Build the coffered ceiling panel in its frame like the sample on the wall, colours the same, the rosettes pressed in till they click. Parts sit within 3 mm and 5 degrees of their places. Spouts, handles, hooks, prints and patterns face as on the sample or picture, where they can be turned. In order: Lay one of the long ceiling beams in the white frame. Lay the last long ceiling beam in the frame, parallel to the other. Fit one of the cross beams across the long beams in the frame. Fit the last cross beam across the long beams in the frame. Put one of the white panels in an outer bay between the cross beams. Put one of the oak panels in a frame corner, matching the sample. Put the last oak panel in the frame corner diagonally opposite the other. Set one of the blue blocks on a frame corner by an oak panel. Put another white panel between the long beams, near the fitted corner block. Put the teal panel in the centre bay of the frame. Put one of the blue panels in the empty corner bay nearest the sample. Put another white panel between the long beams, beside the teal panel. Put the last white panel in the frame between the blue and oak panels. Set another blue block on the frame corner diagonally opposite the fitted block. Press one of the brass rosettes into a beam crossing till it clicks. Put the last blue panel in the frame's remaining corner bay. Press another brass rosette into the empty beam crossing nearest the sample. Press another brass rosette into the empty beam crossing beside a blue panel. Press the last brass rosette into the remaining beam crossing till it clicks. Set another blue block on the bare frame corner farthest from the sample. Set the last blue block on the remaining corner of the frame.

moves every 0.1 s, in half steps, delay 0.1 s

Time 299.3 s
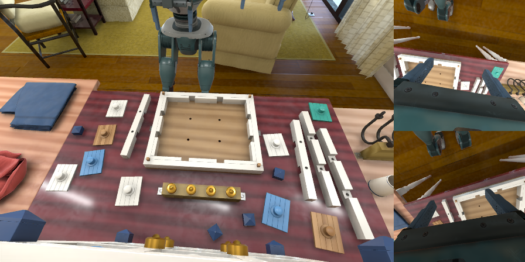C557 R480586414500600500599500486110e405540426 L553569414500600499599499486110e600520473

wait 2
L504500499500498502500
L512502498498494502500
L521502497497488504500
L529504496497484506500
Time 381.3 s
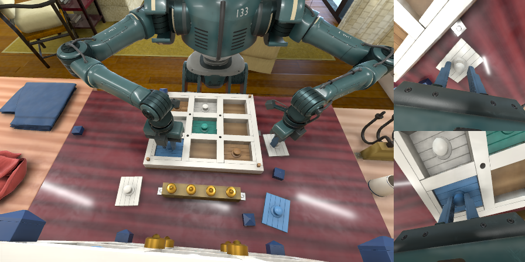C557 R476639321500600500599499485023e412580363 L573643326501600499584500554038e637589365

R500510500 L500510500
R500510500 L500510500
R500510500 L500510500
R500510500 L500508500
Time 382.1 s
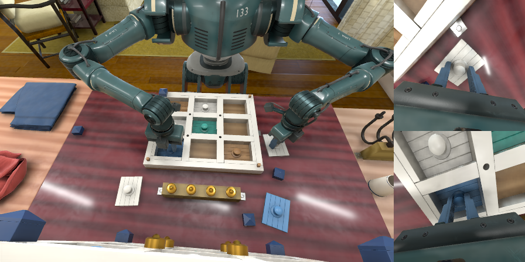C557 R476643321500600500599500485023e413581363 L573645326501600499584500554038e637590365

R500500500500500500510 L500500500500498500462
hold
hold
hold
hold
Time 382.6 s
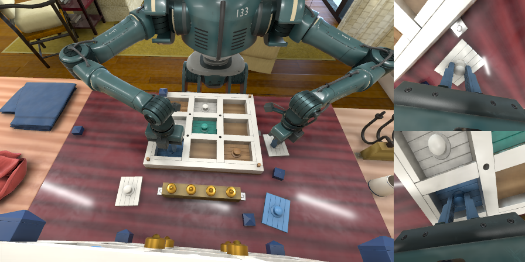C557 R476643321500600500599500485024e413581363 L573645326501600499584500555023e637590365

hold
R500494500 L500492500
R500474500 L500476500500502500500
R497456494500504500500 L496462501500506500500
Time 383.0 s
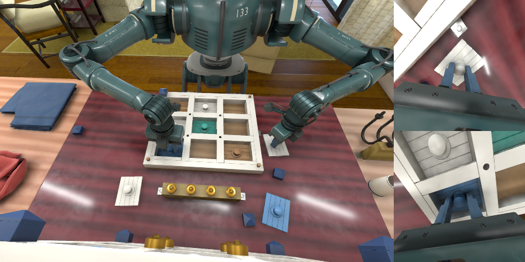C557 R476642321500600500599500485033e412580363 L573644326501600499584500555023e637589365

R484448482500512500500 L491456505500516500500
R468454464502526500505 L483458506500530500500
R451466445502542500500 L472464510500546500500
R440480432500552500500 L464472511500556500500
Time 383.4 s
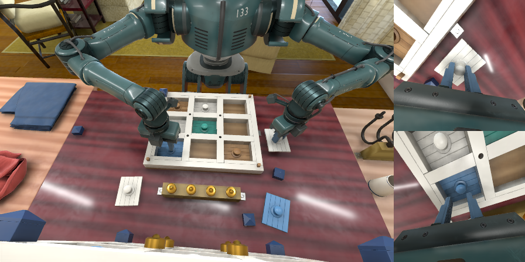C557 R471632315500600500596500472038e412577363 L570636327501600499591500540023e635586363

R435490427498558500500 L462480515500560500500
R435498427500558500500 L459484517500562500500
R437504427500558500500 L457488517500562500500e477490475
R437510427500558500500 L455494516502562500500
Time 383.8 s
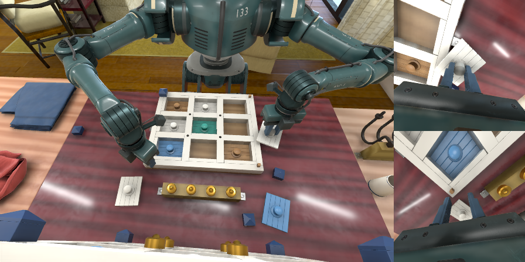C557 R457630300501600501576500435038e414576361 L562631331500600499600499497023e630585358

R438520431498558502500 L455498518502562500500
R447532441498552502500 L455500518500564500500
R465540461498540502500 L455500516500564500500
R483536480500526500500 L455500516500562500500
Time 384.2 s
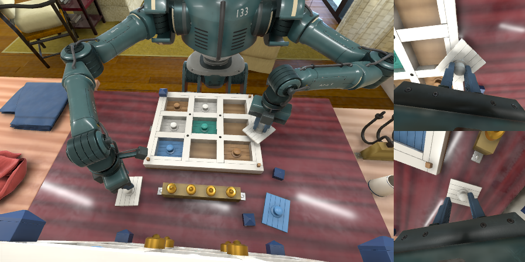C557 R445635286501600500544500410038e420579357 L552631334500600499587499452023e623585352

R495522493 L455500516500562500500
L455500518500560502500
R500500500498500502500 L457502519500552502500
L459506517500538500500
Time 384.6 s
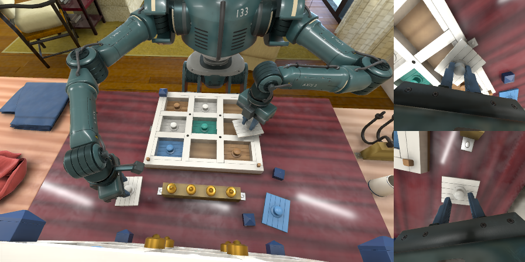C557 R444639285501600500537500407038e421580357 L543631338500600499558499418023e616586347

L464512513500522500500
L475512509500512500500
L487508504
hold
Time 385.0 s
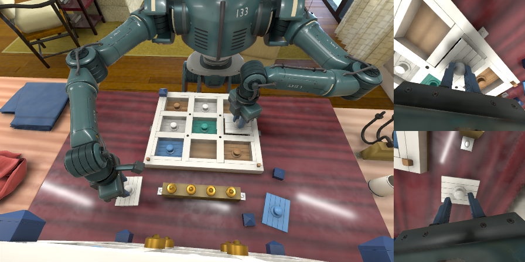C557 R444639285500600500537500407038e421580357 L536633340500600499544499410023e610588344

hold
hold
R500504500 L502502500
R500508500 L502506500
R500512500 L502508500
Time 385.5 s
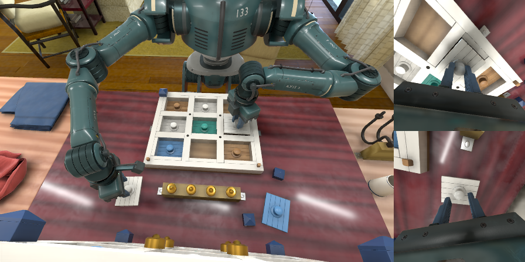C557 R444639285500600500537499407038e421581357 L536634340500600499544499410023e610588345

R500512500 L500510500
R500512502 L500510500
R500512502 L500510500
R500512500 L500510500
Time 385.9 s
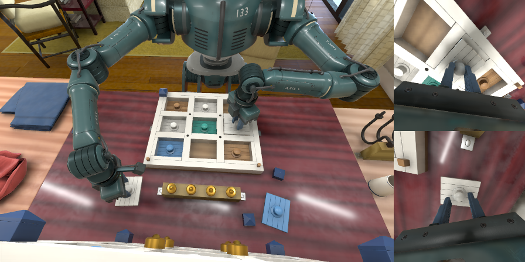C557 R444642285500600500537499407038e420582357 L536636340500600499544499410023e611589345

R500512500 L500512500
R500512500 L500512500
R500512500 L500512500e500498500
R500510500 L500512500
